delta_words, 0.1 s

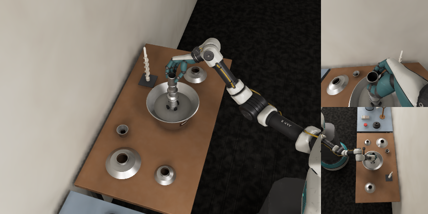R 7 1099 1007, -42 76 -50, -80 -4 61, 29, tips 18 24 124, 22 68 125, 5 68 125, -12 60 120, -28 62 109. Base. Camera 1397, -3 79 61, 100 4 0

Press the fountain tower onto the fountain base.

R left 1 down 18 near 2 tipright 1 close 15t503548476i498472490m500482494r500495498l500500500 B500500500
